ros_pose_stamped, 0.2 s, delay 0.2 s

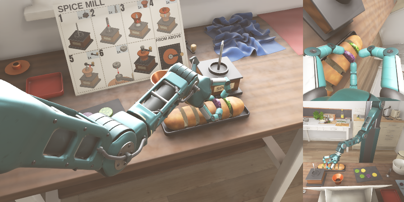R 464 -475 60, 5 -77 -64, -84 -38 38, 42, tips 0 -34 138, 20 11 133, -27 16 138. Base. Camera -111 -169 681, 71 -12 -70, -19 -98 -3
pose: {position: {x: 0.4637, y: -0.4751, z: 0.0605}, orientation: {x: 0.798, y: -0.426, z: 0.226, w: 0.361}}
gripper: {position: 0.0419}
thumb: {thumb_x: 0.0000, thumb_y: -0.0336, thumb_z: 0.1380}
index: {index_x: 0.0198, index_y: 0.0114, index_z: 0.1333}
middle: {middle_x: -0.0271, middle_y: 0.0156, middle_z: 0.1382}
base: {forward: 0.0000, left: 0.0000, turn_left: 0.000}

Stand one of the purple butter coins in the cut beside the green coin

pose: {position: {x: 0.4636, y: -0.4751, z: 0.0633}, orientation: {x: 0.803, y: -0.429, z: 0.220, w: 0.350}}
gripper: {position: 0.0534}
thumb: {thumb_x: 0.0000, thumb_y: -0.0372, thumb_z: 0.1427}
index: {index_x: 0.0288, index_y: 0.0167, index_z: 0.1393}
middle: {middle_x: -0.0317, middle_y: 0.0190, middle_z: 0.1451}
base: {forward: 0.0001, left: 0.0000, turn_left: 0.000}
